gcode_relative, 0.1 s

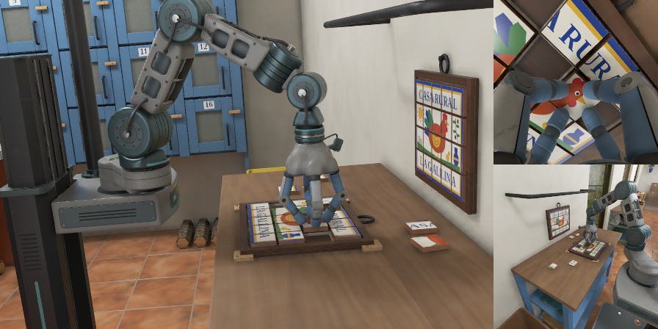R 494 -278 859, 0 0 -100, 0 -100 0, 30, tips 0 -25 156, 24 0 156, 0 24 156, -25 0 156. Base. Camera 354 -1337 1224, 1 97 -22, 100 -3 -8

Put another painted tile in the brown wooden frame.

G91 G1 X0.1 Y0.0 Z-2.3 A0.0 B0.0 C0.0 S15.9
